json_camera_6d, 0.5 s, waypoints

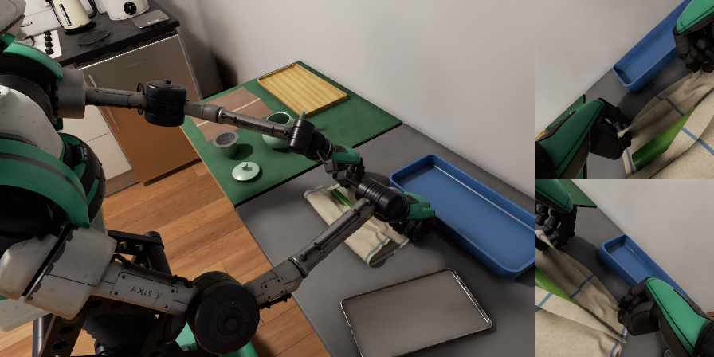R 305 114 817, 18 72 67, 78 -52 34, 0, tips 16 43 122, 21 56 124, 4 55 124, -13 52 122, -28 55 110. L 213 15 952, 20 72 66, -91 39 -16, 4, tips 16 -42 120, 21 -60 123, 4 -62 123, -13 -61 122, -28 -63 109. Base. Camera 692, -17 -73 -66
{"right": {"position": [0.305, 0.114, 0.817], "rotation": [-0.592, -0.462, 0.660, 0.785, -0.517, 0.341], "gripper": 0.000, "thumb": [0.016, 0.043, 0.122], "index": [0.021, 0.056, 0.124], "middle": [0.004, 0.055, 0.124], "ring": [-0.013, 0.052, 0.122], "little": [-0.028, 0.055, 0.110]}, "left": {"position": [0.213, 0.015, 0.952], "rotation": [0.373, 0.569, -0.732, -0.907, 0.391, -0.158], "gripper": 0.004, "thumb": [0.016, -0.042, 0.120], "index": [0.021, -0.060, 0.123], "middle": [0.004, -0.062, 0.123], "ring": [-0.013, -0.061, 0.122], "little": [-0.028, -0.063, 0.109]}, "base": [0.000, 0.000, 0.000]}

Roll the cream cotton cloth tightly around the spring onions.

{"right": {"position": [0.305, 0.118, 0.820], "rotation": [-0.590, -0.464, 0.661, 0.788, -0.509, 0.346], "gripper": 0.000, "thumb": [0.016, 0.049, 0.120], "index": [0.021, 0.051, 0.123], "middle": [0.004, 0.054, 0.123], "ring": [-0.013, 0.052, 0.122], "little": [-0.028, 0.056, 0.110]}, "left": {"position": [0.210, 0.019, 0.954], "rotation": [0.374, 0.571, -0.730, -0.908, 0.385, -0.164], "gripper": 0.000, "thumb": [0.016, -0.045, 0.120], "index": [0.021, -0.057, 0.123], "middle": [0.004, -0.060, 0.124], "ring": [-0.013, -0.059, 0.122], "little": [-0.027, -0.061, 0.109]}, "base": [0.000, 0.000, 0.000]}
